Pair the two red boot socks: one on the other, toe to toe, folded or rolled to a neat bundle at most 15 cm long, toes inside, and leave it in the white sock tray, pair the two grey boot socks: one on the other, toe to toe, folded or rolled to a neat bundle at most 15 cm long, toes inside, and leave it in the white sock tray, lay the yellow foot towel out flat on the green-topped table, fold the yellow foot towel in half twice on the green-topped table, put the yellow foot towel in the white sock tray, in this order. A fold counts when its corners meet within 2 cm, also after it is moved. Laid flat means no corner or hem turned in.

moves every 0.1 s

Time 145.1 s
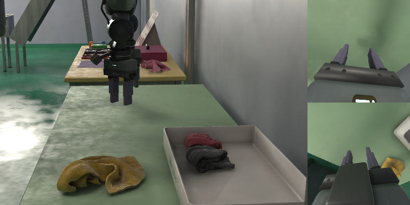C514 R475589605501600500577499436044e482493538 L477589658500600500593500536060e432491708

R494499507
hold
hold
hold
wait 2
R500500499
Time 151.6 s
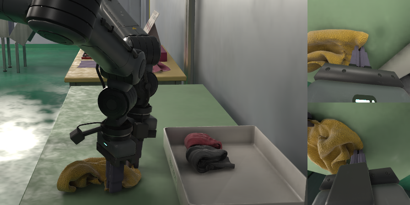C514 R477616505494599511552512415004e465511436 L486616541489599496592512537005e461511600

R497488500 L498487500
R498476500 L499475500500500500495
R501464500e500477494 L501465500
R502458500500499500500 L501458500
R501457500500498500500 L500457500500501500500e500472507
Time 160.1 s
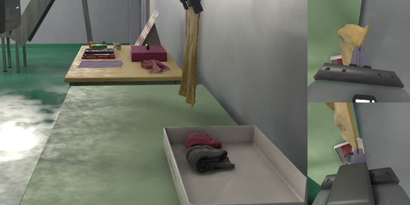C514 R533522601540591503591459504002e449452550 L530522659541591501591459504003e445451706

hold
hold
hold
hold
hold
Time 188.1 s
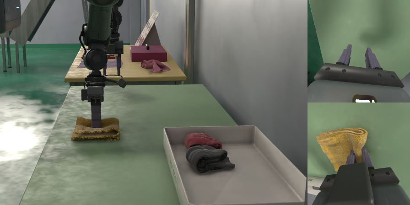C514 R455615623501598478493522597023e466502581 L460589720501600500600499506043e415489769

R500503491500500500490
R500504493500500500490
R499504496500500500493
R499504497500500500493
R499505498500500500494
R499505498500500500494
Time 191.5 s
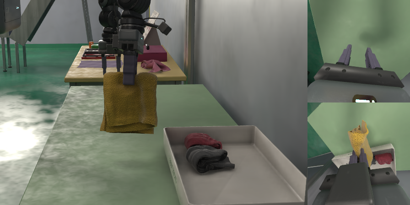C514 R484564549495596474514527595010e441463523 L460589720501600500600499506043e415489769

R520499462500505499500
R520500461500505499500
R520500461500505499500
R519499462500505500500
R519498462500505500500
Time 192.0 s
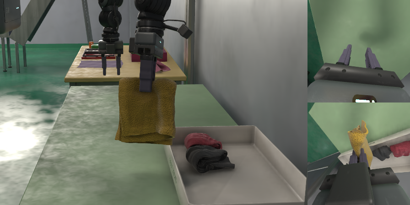C514 R496564525493597475524526594010e439466518 L460589720501600500600499506043e415489769

R519499464499504499500
R517499467499504499500
R513499476500503500500
R508499485500502500500
R504500493
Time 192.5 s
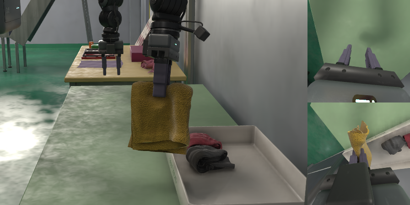C514 R503563511492597476528526592010e441469519 L460589720501600500600499506043e415489769

hold
R500500500500501499500
hold
hold
hold
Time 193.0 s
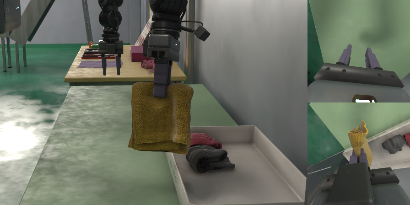C514 R504563511493597476529525592010e441469518 L460589720500600500600500506043e415489769

B500497502
B498490506
R500499499499501500500 B496480511
B495470516
R499500498500501500500 B494461521
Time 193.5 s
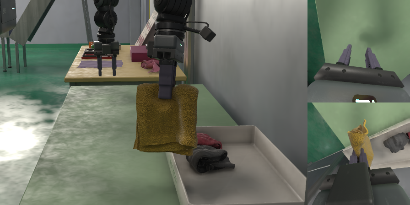C514 R507563507493597475525526593010e444469513 L455589714500600500599500510043e410489762

B493454526
B492447530
R500499499 B491442532
B491438534
B491436536
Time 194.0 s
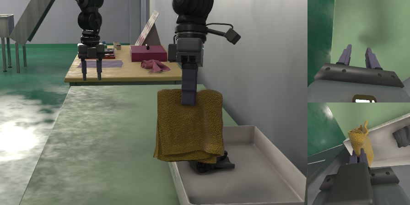C514 R518563494496597475516526595010e455469492 L444589694501600500598499521043e392489736

B491435537
B490435537
R501500500500499500500 B490437535
B491441533
B492446530
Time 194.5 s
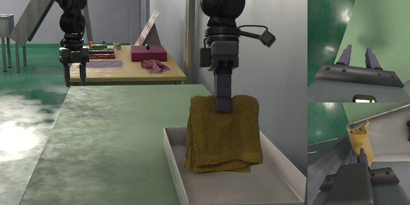C514 R535563479500597474501526597010e472469469 L431590665501600500594499535043e375489702

B493452527
B494459523
B495468518
B496477513
B498487508
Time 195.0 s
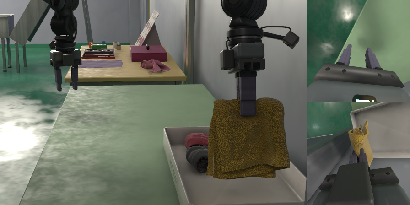C514 R544563472502597474494526596010e483469457 L427590651501600500591499542043e368489681

R499500501
hold
hold
R500500500
hold
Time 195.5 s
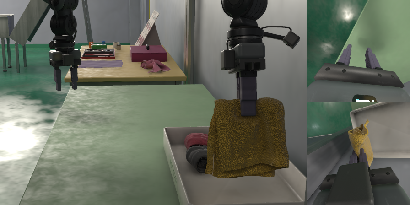C514 R544563473502597474494526596010e484469457 L427589651500600500591500542043e367489680

hold
hold
hold
hold
hold
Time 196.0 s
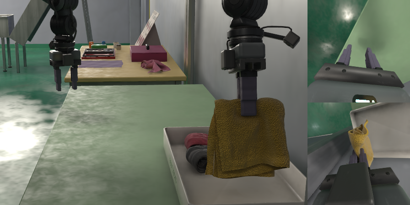C514 R544563473502597474494526596010e484469456 L427589651500600500591499542043e367489680

R500506499
R500514499498499500500
R500525499496500500500e507517504
R499533499495500500500e510523507
R499537502493500500500
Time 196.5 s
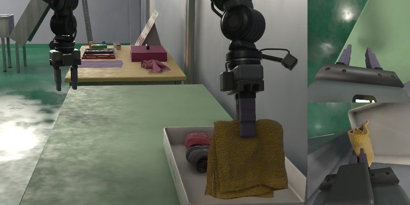C514 R544576472502595469494531595010e487476458 L427589651500600500591500542043e367489680

R500536509491499499500
R499532520491499499500
R498528529491500499500
R498526534493500499500
R498526536496499500500
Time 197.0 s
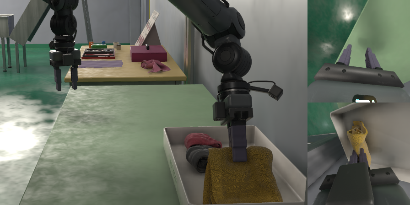C514 R543593487503589455494545589010e493488479 L427589651500600500591499542043e367489680

R497527533
R498528531501500500500
R498527529504500500500
R498524527506500500500e500521509
R499521524507500500500e498517503
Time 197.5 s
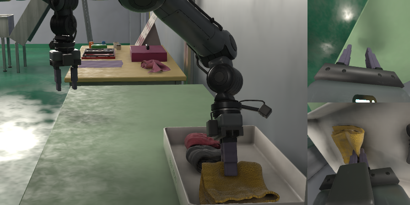C514 R542607503502592461494539592010e494501492 L427589651500600500591500542043e367489680

R499519520508500500500
R499513515507500500500
R499508510505500501510
R499504507503500501506
R499503507502500500521
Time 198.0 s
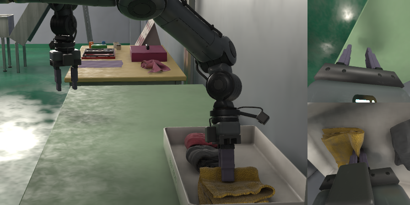C514 R542612509502595468494532595010e493505493 L427589651500600500591499542043e367489680

R499502507
R499501506501500500528
R500500505
R500500504500500500500
R500500503
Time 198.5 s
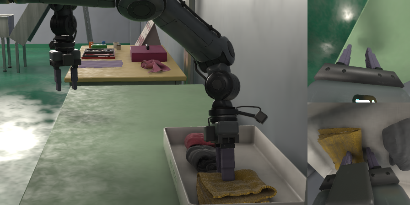C514 R542613513502595469494531595046e493505495 L427589651500600500591500542043e367489680

hold
hold
hold
R500495501
R500489501
R500480502
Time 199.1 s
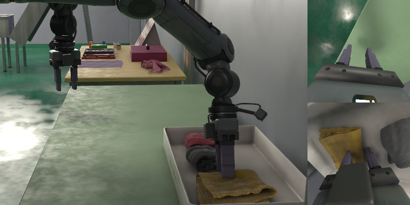C514 R542610513502595469494531595046e493504494 L427589651500600500591499542043e367489680

R499474501500502500540
R496473496502508499540
R492475488505515498540
R488479480508523497539
R485483474509529497500
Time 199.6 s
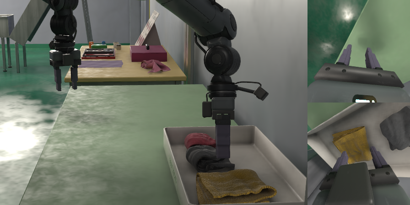C514 R539598510500597474511525596073e494494479 L427589651500600500591499542043e367489680

R483485472510532496500
R484485472510533496500
R485486473510531496500
R486487475509528497500
R490490482507521498500
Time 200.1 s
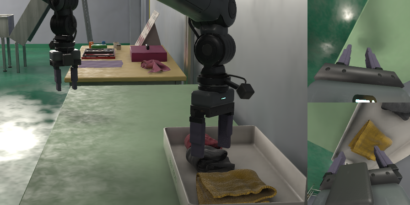C514 R529588493499600496570504572090e485493446 L427589651500600500591500542043e367489680

R494495490504513499500
R498498496502506499500
hold
hold
hold
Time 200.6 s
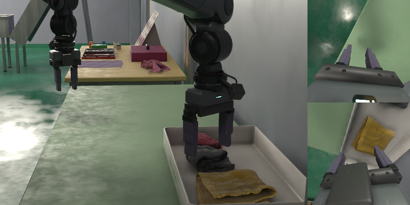C514 R528587491500600500578500563090e481493440 L427589651500600500591499542043e367489680

R500501499500505501470
R501503498500512501500
R504505497500521501500
R505506496501529502500
R506506495501533502500e501502501
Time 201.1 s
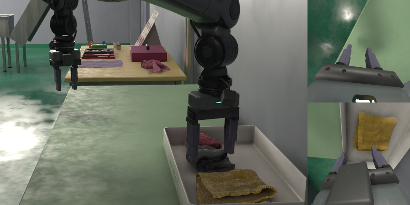C514 R530589489498600501596502529067e482495440 L427589651500600500591499542043e367489680

R506507493501536502500
R507507494501536502500
R506508494500536502500
R506507495500537502500
R506507494501537502500
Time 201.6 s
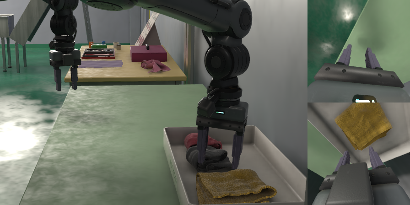C514 R533593486496600505592506460060e482499440 L427589651500600500591499542043e367489680

R507507494501536502500
R507507494501537502500
R507507495501537501500e499504497
R507507494501536502500e498503498
R507506495501534502500e499505499
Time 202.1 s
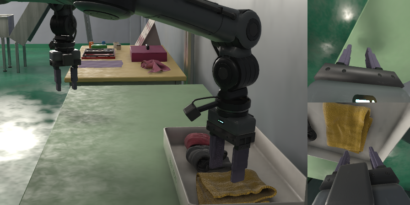C514 R537597483497600509549509414060e481502439 L427590651500600500591500542043e367489680

R506506495500531501500
R504505497500523501500
R502503498501514501500
R501501499501507500500
R501500499500502500500
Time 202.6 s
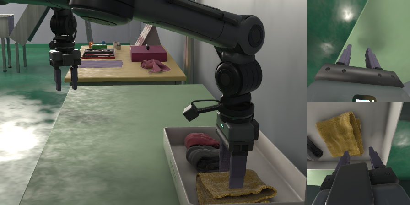C514 R539599481499599511513511401060e481504438 L427589651500600500591500542043e367489680

R500500500
hold
hold
hold
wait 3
R499508501500500500482
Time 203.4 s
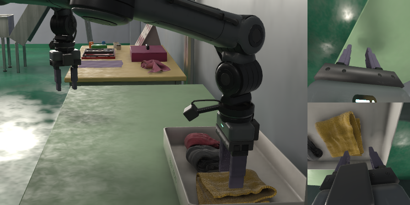C514 R539599481499599511514511402060e481504439 L427589651500600500591499542043e367489680

R499518501
R499526501
R500529502
R499523502
R499513501
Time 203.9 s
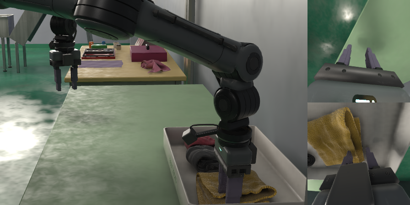C514 R538612482498599511514511402042e482510442 L427589651500600500591499542043e367489680

R500505500
hold
hold
R500501500499500500491
hold
hold
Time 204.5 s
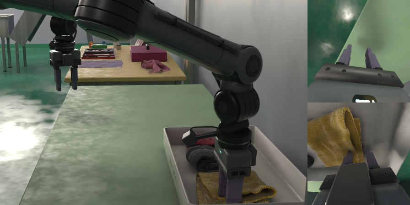C514 R538613482498599510514510401042e482510442 L427589651500600500591499542043e367489680

hold
hold
hold
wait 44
R500500500500500500490
R499500502
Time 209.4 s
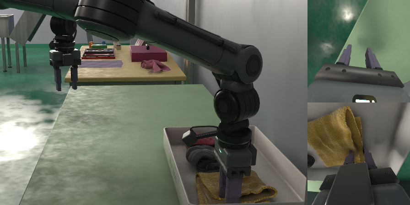C514 R538612482498599510514511402033e482510442 L427589651500600500591499542043e367489680

R499501504500500500490
R499501505
R499501507
R498501508499500500490
R498501508500500500490
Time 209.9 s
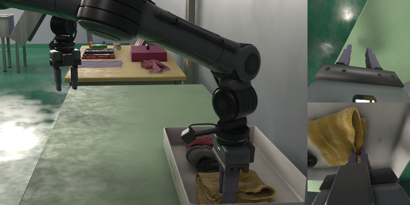C514 R538612486499599510514510401015e483511444 L427589651500600500591499542043e367489680

R499501505500500500492
R499502501500500500492
R499502500500500500495
R499501500500500500495
hold
hold
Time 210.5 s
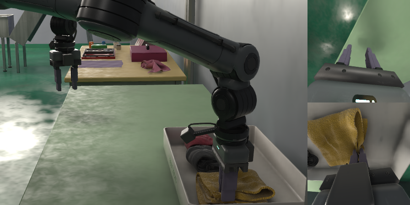C514 R538612486499599510514510401008e483511444 L427589651500600500591499542043e367489680

R498499500
R496495500500501500500
R493493500501504500500e496494491
R490493500502506500500e493493487
R489495499502506501500
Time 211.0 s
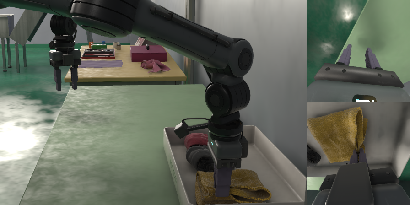C514 R535610486499599512509512401008e481509440 L427589651500600500591499542043e367489680

R492498500502506501500
R496500500
R499500500
hold
hold
R497500501501502500500
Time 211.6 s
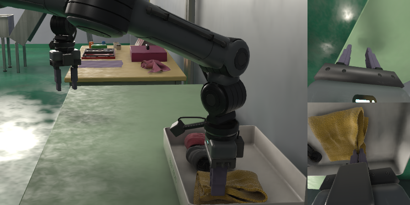C514 R533609486499599514503514401007e479509437 L427589651500600500591499542043e367489680

R495500502502503500500
R492500503504505500500
R490499504504507500500
R491499502503506500500
R494499502503504500500
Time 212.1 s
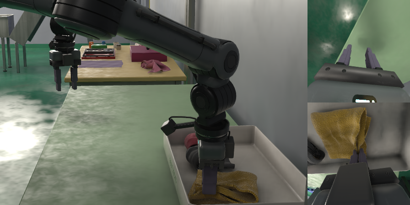C514 R529609488501598519494519402007e476509433 L427589651500600500591500542043e367489680

hold
hold
hold
hold
R499500501501500502500
R498501502501501505500
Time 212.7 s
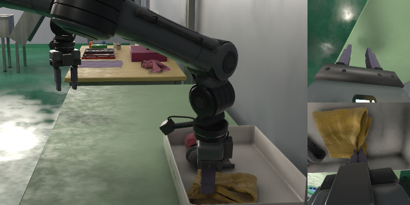C514 R528609488500598521493521403007e475509432 L427589651500600500591500542043e367489680

R497501503502501509500
R496501504503501511500
R497501503502501509500
R497501502501501506500
R498500501
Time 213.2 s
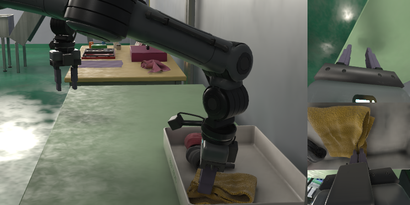C514 R526609490486596525488523403007e479510438 L427589651500600500591499542043e367489680

hold
R500500500500500501500
hold
R500500500
hold
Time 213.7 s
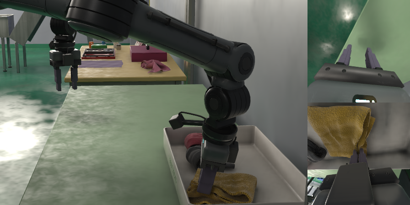C514 R526609490484596525488523403007e480510438 L427589651500600500591499542043e367489680

R500501500501501498500
R500502500503501495500
R500502499505502492500
R500502500506502490500
R500502500505502492500
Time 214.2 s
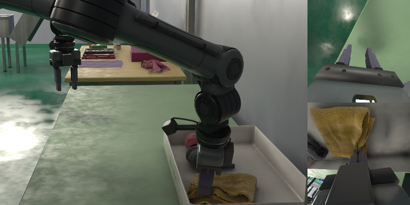C514 R526610490496595531489530405007e474510431 L427589651500600500591500542043e367489680

R501501500504501494523
hold
hold
hold
R500500501
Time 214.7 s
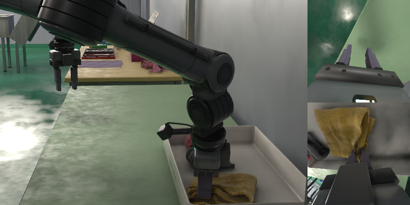C514 R526610490501594534490534406018e472510428 L427589651500600500591499542043e367489680

hold
hold
hold
R500499497
R500498493
R501496488
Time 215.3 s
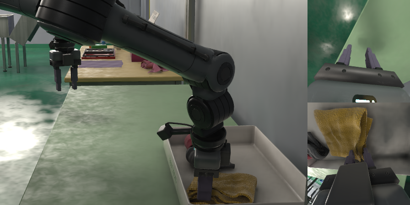C514 R526610488501594534490534407030e471510427 L427589651500600500591499542043e367489680

R501494484499500500500
R502489485496500501500
R504483488492500501540
R510479494488500501540
R514477499485500501540
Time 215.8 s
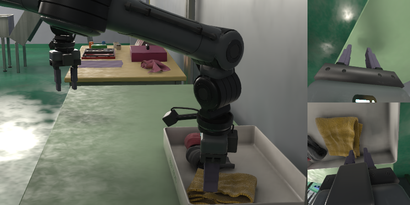C514 R529601481500598520489520403030e472507427 L427590651500600500591500542043e367489680

R519479502485500500540e523489527
R520483503486500500540
R516488503489500500540
R510493502493500500500
R504496500496500500500
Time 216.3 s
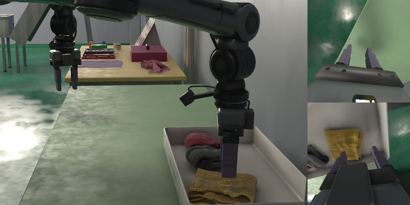C514 R537594483500600501489501401080e482503440 L427589651500600500591499542043e367489680

R501499500
hold
hold
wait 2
R497500499501500502510e500495500
R494499497502500505500e501494501
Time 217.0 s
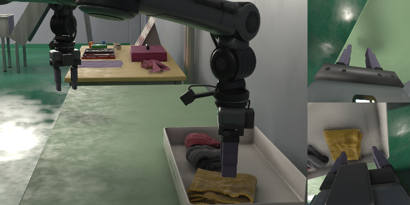C514 R537594482498600500489500401080e482502441 L427589651500600500591499542043e367489680

R491496494502500509500e502492505
R487495491503500513500e504492508
R486495491504500514500e505493509
R486495491504500514500e506493511
R489495494503500510500e505494508
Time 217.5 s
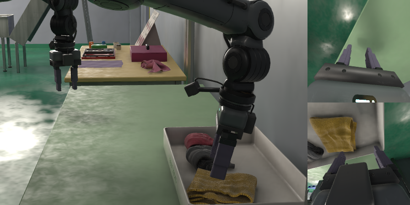C514 R530591478476597507489504401090e485498445 L427590651500600500591499542043e367489680

R493497496502500506500e502497505
R497500498
R499500499500500501500
hold
hold
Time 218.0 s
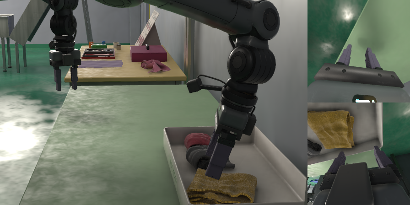C514 R528590477470595509488505401090e485497446 L427589651500600500591499542043e367489680

hold
R500500500
hold
hold
hold
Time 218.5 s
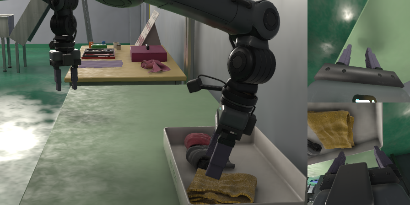C514 R529590477470595509488505401090e485497447 L427589651500600500591499542043e367489680

hold
hold
hold
hold
hold
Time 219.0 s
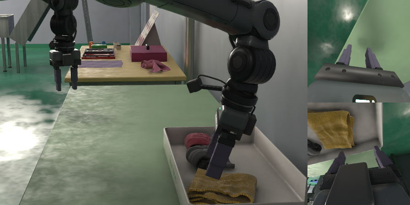C514 R529590477470595509488505401090e485497447 L427589651500600500591499542043e367489680

done
